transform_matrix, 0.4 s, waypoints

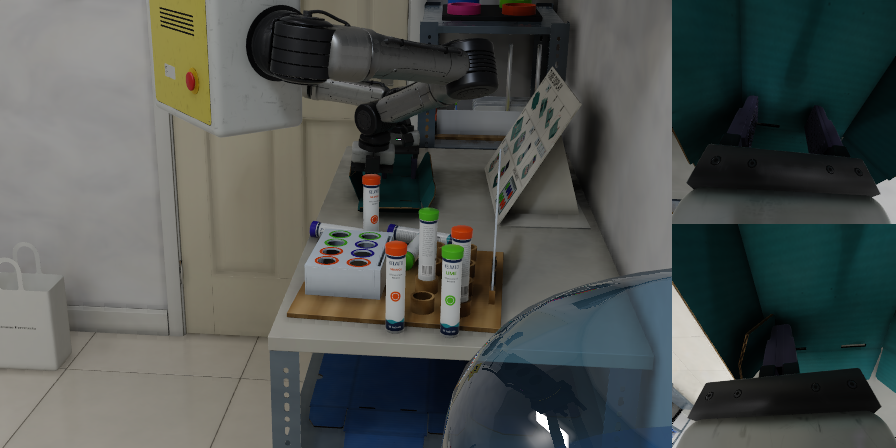R 395 91 885, 2 16 -99, 83 -55 -7, 0. L 534 172 877, -7 -10 -99, -82 58 0, 59. Base. Camera -742 -1607 1528, 49 80 -34, 85 -53 0
right matrix: 0.559 0.829 0.017 0.395 0.818 -0.555 0.155 0.091 0.138 -0.073 -0.988 0.885; gripper: 0.000
left matrix: -0.574 -0.816 -0.074 0.534 -0.809 0.579 -0.105 0.172 0.128 0.000 -0.992 0.877; gripper: 0.059
base: 0.000 0.000 0.000

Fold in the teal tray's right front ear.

right matrix: 0.558 0.828 0.055 0.395 0.818 -0.560 0.130 0.075 0.139 -0.028 -0.990 0.886
left matrix: -0.576 -0.813 -0.083 0.532 -0.806 0.582 -0.111 0.173 0.138 0.003 -0.990 0.863; gripper: 0.060
